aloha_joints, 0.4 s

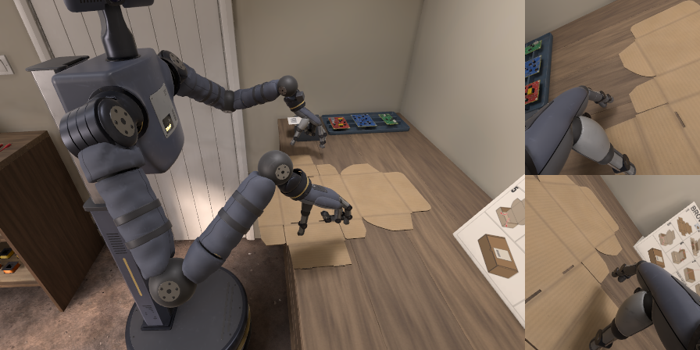R joints 20 27 -17 121 22 -90 11, 519 -204 934, 9 -10 -99, 96 29 6, 96, tips 15 -12 123, 24 106 124, 6 106 126, -10 40 66, -21 39 60. L joints 36 45 -32 109 48 -86 53, 536 232 934, -16 -27 -95, -96 -16 21, 96, tips 15 12 123, 24 -105 125, 6 -106 125, -10 -40 66, -21 -39 60. Torso joints 720. Base. Camera 398 -736 1439, -3 83 -55, 100 0 -5
[0.629, 0.787, -0.566, 1.895, 0.835, -1.498, 0.917, 1.00, 0.015, 0.012, 0.123, 0.024, -0.105, 0.125, 0.006, -0.106, 0.125, -0.010, -0.040, 0.066, -0.021, -0.039, 0.060, 0.344, 0.463, -0.300, 2.119, 0.380, -1.562, 0.185, 1.00, 0.015, -0.012, 0.123, 0.024, 0.106, 0.124, 0.006, 0.106, 0.126, -0.010, 0.040, 0.066, -0.021, 0.039, 0.060, 0.720, 0.000, 0.000, 0.000]

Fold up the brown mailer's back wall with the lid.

[0.676, 0.690, -0.391, 1.547, 1.164, -1.514, 0.987, 1.00, 0.015, 0.012, 0.123, 0.024, -0.106, 0.124, 0.007, -0.106, 0.125, -0.010, -0.041, 0.066, -0.021, -0.039, 0.060, 0.236, 0.560, -0.483, 2.295, 0.336, -1.290, -0.089, 1.00, 0.015, -0.012, 0.123, 0.024, 0.106, 0.124, 0.006, 0.106, 0.126, -0.010, 0.040, 0.066, -0.021, 0.039, 0.060, 0.720, 0.000, 0.000, 0.000]
